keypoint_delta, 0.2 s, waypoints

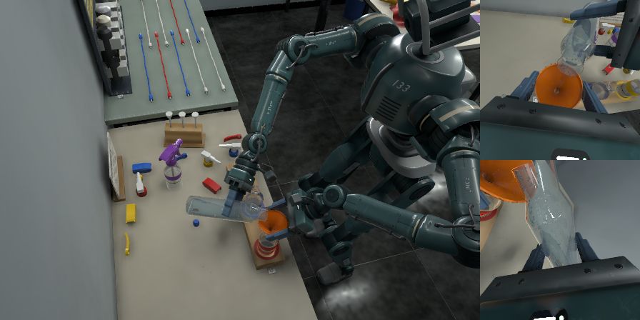R 10 887 528, -32 52 -79, -29 -85 -44, 55. L 125 900 505, -75 67 -1, 0 1 100, 79. Base. Camera 1087, 3 78 63, 100 -4 0

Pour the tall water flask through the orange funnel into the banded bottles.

R500500500498495498502504503 L500500500500500494500500506 B500500500
